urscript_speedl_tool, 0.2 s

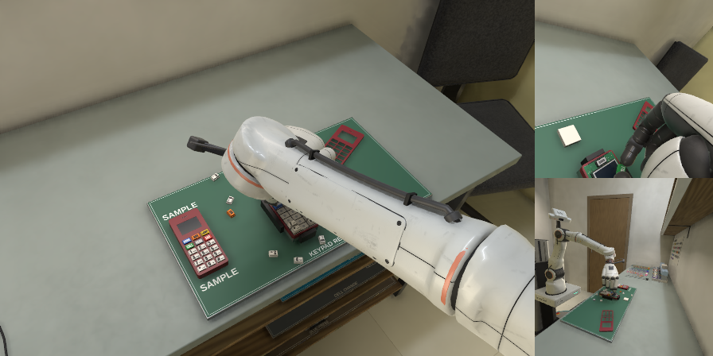R 57 632 497, 1 100 8, 45 -8 89, 0, tips 24 51 155, 26 82 157, 9 62 96, -14 59 85, -31 57 77. Base. Camera 688, 3 77 63, 100 -5 0

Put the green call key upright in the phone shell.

speedl(in_tool([-0.040, -0.063, 0.000, -0.01, -0.07, 1.19]), a=5)
rq_move(255)
set_thumb([0.000, 0.000, 0.000])
set_index([0.000, 0.000, 0.000])
set_middle([0.000, 0.000, 0.000])
set_ring([0.000, 0.000, 0.000])
set_little([0.000, 0.000, 0.000])
set_base([0.000, 0.000, 0.00])
